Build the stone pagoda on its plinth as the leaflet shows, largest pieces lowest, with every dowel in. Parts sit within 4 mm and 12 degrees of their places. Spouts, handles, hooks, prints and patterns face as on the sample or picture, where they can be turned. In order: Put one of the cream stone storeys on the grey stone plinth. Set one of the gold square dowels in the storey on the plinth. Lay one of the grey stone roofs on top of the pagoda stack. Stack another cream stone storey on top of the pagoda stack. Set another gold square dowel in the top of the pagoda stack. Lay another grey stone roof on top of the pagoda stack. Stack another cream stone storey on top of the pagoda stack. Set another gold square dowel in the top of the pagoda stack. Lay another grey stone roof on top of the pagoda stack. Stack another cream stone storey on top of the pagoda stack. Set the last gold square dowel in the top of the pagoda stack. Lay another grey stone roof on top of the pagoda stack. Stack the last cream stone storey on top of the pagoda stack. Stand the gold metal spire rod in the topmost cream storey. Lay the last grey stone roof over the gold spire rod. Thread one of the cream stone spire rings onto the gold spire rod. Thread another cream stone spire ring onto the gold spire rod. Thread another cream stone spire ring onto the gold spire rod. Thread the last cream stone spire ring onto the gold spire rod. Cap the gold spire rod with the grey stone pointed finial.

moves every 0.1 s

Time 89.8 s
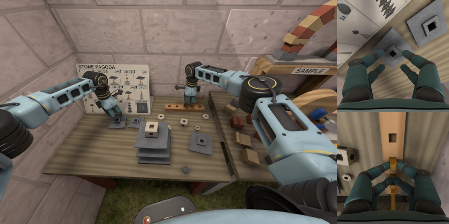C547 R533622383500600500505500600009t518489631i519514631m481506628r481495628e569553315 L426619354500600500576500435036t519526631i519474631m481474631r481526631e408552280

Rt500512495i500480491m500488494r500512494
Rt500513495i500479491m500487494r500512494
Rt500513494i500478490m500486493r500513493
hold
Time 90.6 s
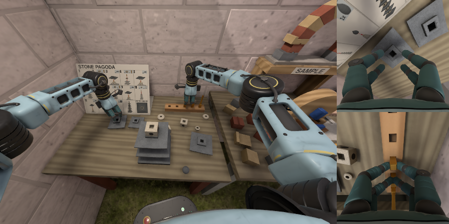C547 R533620383500600500505500600008t518489631i519513631m481506628r481495628e569552315 L426619354500600500576500435036t519526631i519474631m481474631r481526631e408552280

R495460490t500512495i500481491m500489495
R489452480
R482449470
R477450460t500511495r500511494
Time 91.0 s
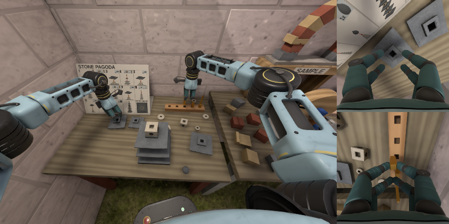C547 R531606378500600501505499600008t518489631i519513631m481506628r481495628e574546314 L426619354500600500576500435036t519526631i519474631m481474631r481526631e408552280

R474453454m500489495r500511495e515475492
R472456451e511475492
R470459449500500500500
R469460448
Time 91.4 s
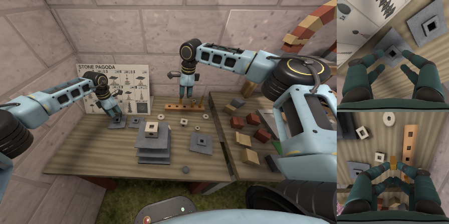C547 R522592364500600501505499600008t518489631i519513631m481506628r481495629e579538311 L426619354500600500576500435036t519526631i519474631m481474631r481526631e408552280

R469461447
R470461447
R469462447t500510496i500482492m500490495r500510495
R469464447
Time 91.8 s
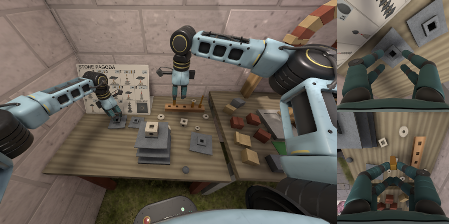C547 R512580347500600502505498600008t518489631i519513631m481506628r481495629e579532309 L426619354500600500576500435036t519526631i519474631m481474631r481526631e409552280

R468466446e485478496
R467468444500500500500m500491495r500509495
R466473443i500483492
R465480441
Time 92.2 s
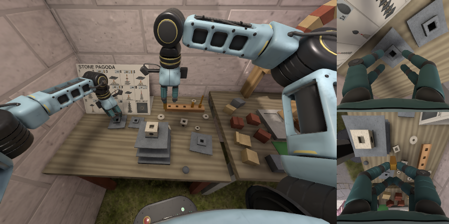C547 R501569330500600503505497600009t518489631i519513631m481506628r481495629e574524308 L426619354500600500576500435036t519526631i519474631m481474631r481526631e409553280

R467490444m500491496
R471501451
R479510463
R487515477i500482491m500490495r500510495
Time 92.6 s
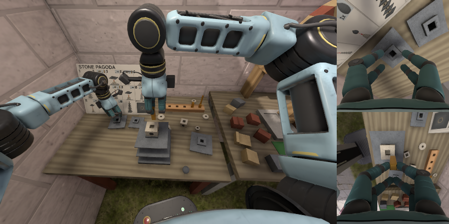C547 R492568315501600503505497600009t518489631i519513631m481506628r481495628e568521308 L426619354500600500576500435036t519526631i519474631m481474631r481526631e409553280

R494514489
R499509496
hold
R501501499
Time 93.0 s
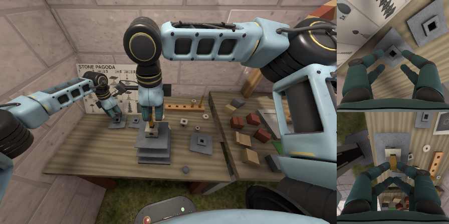C547 R490572312500600502505498600008t518489631i519513631m481506628r481495628e566522308 L426619354500600500576500435036t519526631i519474631m481474631r481526631e409552280

hold
hold
R500499499
hold
R500499500
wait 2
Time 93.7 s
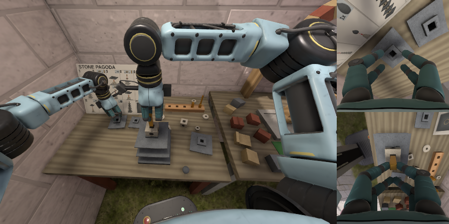C547 R490572312500600502505498600008t518489631i519513631m481506628r481495628e566522309 L426619354500600500576500435036t519526631i519474631m481474631r481526631e409553280

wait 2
R501502499500502500500
R501504499
R501507499499502500500
R500509499e500501501
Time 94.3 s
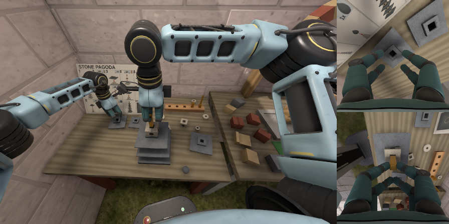C547 R490573312500600502506498600008t518489631i519513631m481506628r481495628e566523309 L426619354500600500576500435036t519526631i519474631m481474631r481526631e409553280

R500511499
R500513498
R500510498
hold
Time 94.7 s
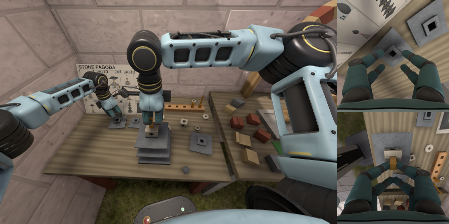C547 R490577312500600501507499600008t518489631i519513631m481506628r481495628e566524309 L426619354500600500576500435036t519526631i519474631m481474631r481526631e409553280

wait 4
Rt500505498i500490496m500495497r500505497
Rt500499500i500500501m500499500r500499500
Rt500498500i500502500m500502500r500498500
Rt500496500i500504500m500504500r500496500
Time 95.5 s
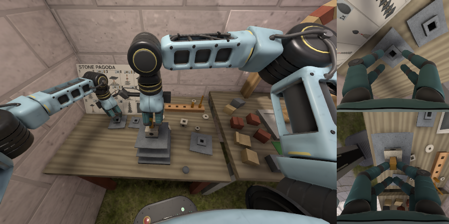C547 R490578312500600501507499600013t518486631i519515631m481508629r481493629e566524309 L426619354500600500576500435036t519526631i519474631m481474631r481526631e409553280

Rt500494500i500506500m500508501r500492501
Ri500506500m500509502r500491502
Ri500502500m500508502r500492502
Rr500494501
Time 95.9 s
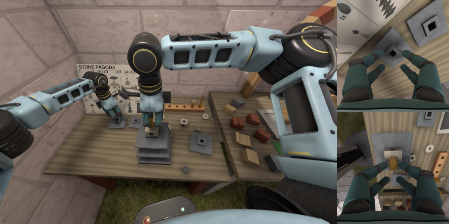C547 R490578312500600501507499600023t518481631i519520631m481516630r481484630e566524309 L426619354500600500576500435036t519526631i519474631m481474631r481526631e409553280

R501496499m500503501
R501491499m500502501
R502483500t500488500i500511500m500513500r500487500
R505478501t500484500i500516500m500517500r500483500
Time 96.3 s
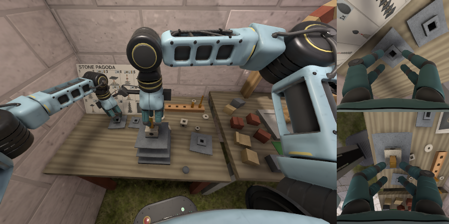C547 R490575312500600501507499600032t518475631i519524631m481523631r481477631e567523309 L426619354500600500576500435036t519526631i519474631m481474631r481526631e409553280

R512480503501501500500i500514500
R521488506500502500500
R532503509500503500500
R542517511500503500500
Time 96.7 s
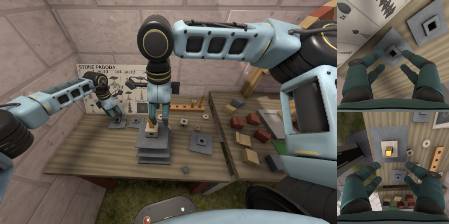C547 R497572315500600501509499600053t518465631i519534631m481534631r481465631e572523308 L426619354500600500576500435036t519526631i519474631m481474631r481526631e409553280

R550530511500504500500e547519493
R553539509500505500500e550522490
R554544506500505500500
R553546504499505499500
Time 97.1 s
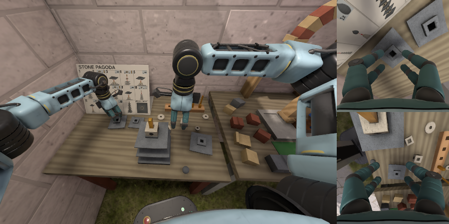C547 R512582318499600501513499599053t518465631i519535631m481534631r481465631e588529305 L426619354500600500576500435036t519526631i519474631m481474631r481526631e409553280

R553548503499505499500
R552548502499505499500
R550549502500506499500
R549549502500506499500
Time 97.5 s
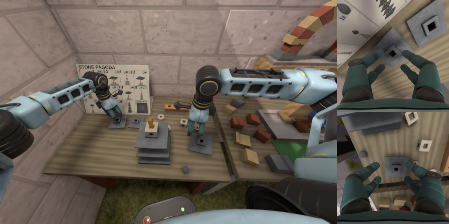C547 R531600319500600500520500598053t518465631i519535631m481535631r481465631e602540298 L426619354500600500576500435036t519526631i519474631m481474631r481526631e408553280

R545548501500505500500
R540546501
R530540500
R518531500
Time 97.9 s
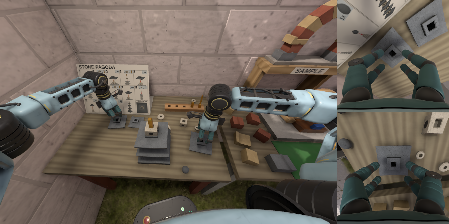C547 R543615320499600500523500597053t518465631i519535631m481535631r481465631e612548289 L426619355500600500576500435036t519526631i519474631m481474631r481526631e408553281

R508520499
R502510499
R500504499
hold
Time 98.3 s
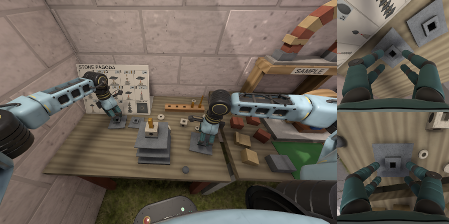C547 R544619320500600500523500597053t518465631i519535631m481535631r481465631e613550288 L426619355500600500576500435036t519526631i519474631m481474631r481526631e409553281

hold
hold
R499507500e496497504
R499515500
R499524500
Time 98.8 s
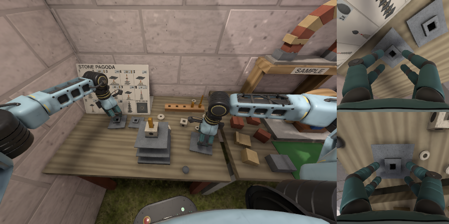C547 R544621320500600500523500597053t518465631i519535631m481535631r481465631e612549289 L426619355500600500576500435036t519526631i519474631m481474631r481526631e408552281

R499527499
R500522499
R500514499t500505500i500495500m500495500r500505500
R500507499
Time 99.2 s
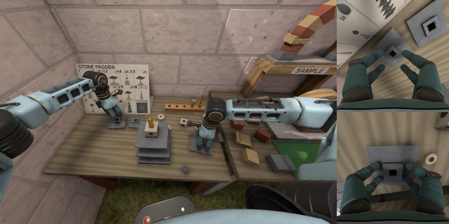C547 R544628320500600500523500597050t518467631i519533631m481533631r481467631e611550291 L426619355500600500576500435036t519526631i519474631m481474631r481526631e408552280

R500504499t500505500i500495500m500495500
Rt500505500i500495500m500495500r500505500
Rt500505500i500495500m500495500
Rt500505500i500495500m500495500r500504500
R500500499500500499500t500501500i500499500m500499500r500501500
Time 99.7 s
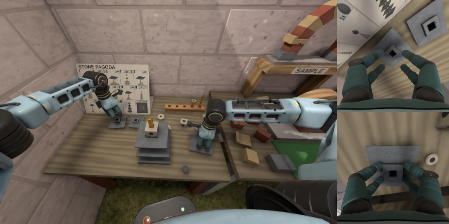C547 R544629320500600500523500597042t518471631i519529632m481529631r481471631e611551291 L426619355500600500576500435036t519526631i519474631m481474631r481526631e408552281

Rt500509498i500486497m500486497r500513498
Rt500518495i500473491m500473491r500526492
Rt500524491i500464485m500465485r500534486
Rt500523492i500466486
Rt500522492m500467486
hold
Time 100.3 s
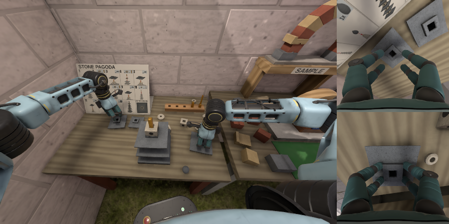C547 R544629320500600500523500597038t518473630i519527631m481527631r481473631e611551291 L426619355500600500576500435036t519526631i519474631m481474631r481526631e408552281

R500497499
R500491500
R497478499
R491461498
R484447497
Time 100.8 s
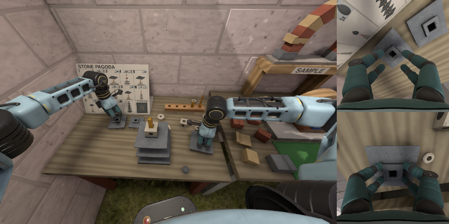C547 R543624319500600500523500597038t518473630i519527631m481527631r481473631e611549290 L426619354500600500576500435036t519526631i519474631m481474631r481526631e408552280

R477437496500498500500
R471433496500497500500e485473514
R468431495501496500500
R465432495501496500500
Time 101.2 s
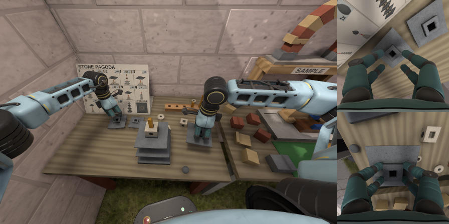C547 R535604319500600500521500598038t518473630i519527631m481527631r481473631e607543294 L426619354500600500576500435036t519526631i519474631m481474631r481526631e408552280

R464433494501496500500
R463434494500496500500
R462435494500497501500e466467515
R459437493500496501500e462466514
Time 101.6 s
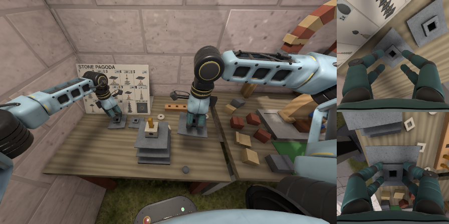C547 R526586318500600501517499599038t518473630i519527631m481527631r481473631e598533299 L426619354500600500576500435036t519526631i519474631m481474631r481526631e408552280

R455440493500496501500e457466513
R450446492501495500500e451468512
R444453491501495500500e445471511
R441465491501494501500e443476510
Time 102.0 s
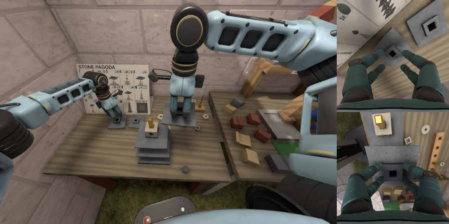C547 R509565316500600501512499599038t518474630i519527631m481527631r481473631e583522303 L426619354500600500576500435036t519526631i519474631m481474631r481526631e408552280

R440479491500494501500e443483509
R446492491500494501500e449490507
R454502493e457496505
R468509495501497501500
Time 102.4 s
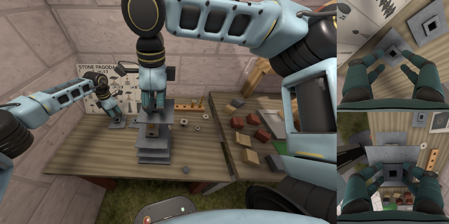C547 R491561313500600500505500600038t518474630i519527631m481527631r481473631e566517306 L426619354500600500576500435036t519526631i519474631m481474631r481526631e409553280

R481514497501499501500
R492513498
R499509499
hold
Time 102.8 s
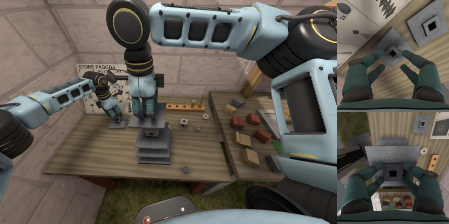C547 R485565312500600501505499600038t518474630i519527631m481527631r481473631e562518307 L426619354500600500576500435036t519526631i519474631m481474631r481526631e409552280

hold
hold
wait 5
R501500499500500499500
R501503498
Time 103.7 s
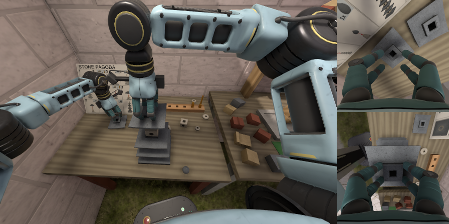C547 R486566313499600501505499600038t518474630i519527631m481527631r481473631e562519307 L426619354500600500576500435036t519526631i519474631m481474631r481526631e409552280

R501506498
R501509498
R501514499
R501520499
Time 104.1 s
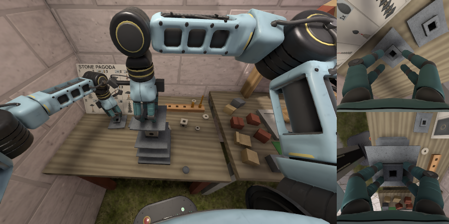C547 R486569312500600501505499600038t518474630i519527631m481527631r481473631e562520308 L426619354500600500576500435036t519526631i519474631m481474631r481526631e409552280

R501525499
R501526499t500521493m500466485
R501520499
R501512499
